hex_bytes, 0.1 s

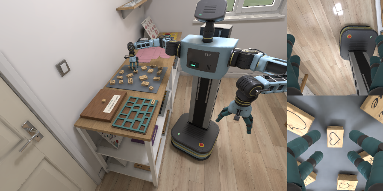R -177 711 1298, 0 100 0, 31 0 95, 40, tips 19 -28 131, 19 28 131, -19 28 131, -19 -28 131. L 359 596 450, 0 100 0, -80 0 60, 112, tips 19 66 131, 19 -66 131, -19 -66 131, -19 66 131. Base. Camera 777, -8 64 77, 99 12 0

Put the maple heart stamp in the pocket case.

8007FF84C80080081CA45800800800800800800800800800800800800800800800800800800000800800800800800800800800800800800800800800800
